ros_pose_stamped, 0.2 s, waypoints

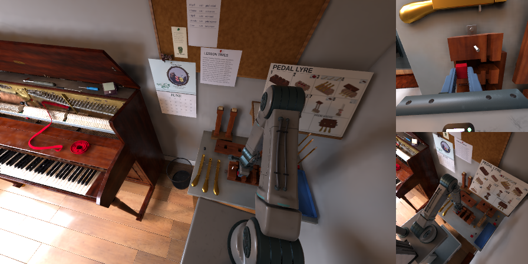R 433 26 87, 0 0 -100, 100 7 0, 22. Base. Camera -2 172 920, 62 18 -76, 28 -96 0
pose: {position: {x: 0.4325, y: 0.0260, z: 0.0874}, orientation: {x: -0.683, y: -0.731, z: -0.001, w: 0.002}}
gripper: {position: 0.0224}
base: {forward: 0.0000, left: 0.0000, turn_left: 0.000}

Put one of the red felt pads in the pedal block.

pose: {position: {x: 0.4312, y: 0.0236, z: 0.0703}, orientation: {x: -0.683, y: -0.731, z: -0.001, w: 0.002}}
gripper: {position: 0.0190}
